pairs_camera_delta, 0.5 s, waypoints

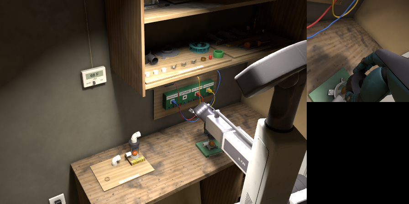R 325 168 1706, 1 85 53, 76 -35 55, 45, tips 16 15 122, 24 71 123, 7 78 123, -8 29 64, -17 31 57. Base. Camera 1160, 0 -85 -53

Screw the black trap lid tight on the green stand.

position x=+0 y=+1 z=+0 grip=-14 thumb thumb_x=-1 thumb_y=+2 thumb_z=+0 index index_x=+0 index_y=+2 index_z=+0 middle middle_x=+0 middle_y=-5 middle_z=-1 ring ring_x=-1 ring_y=+1 ring_z=+7 little little_x=+0 little_y=+0 little_z=+8 | base forward=+0 left=+0 turn_left=+0.0
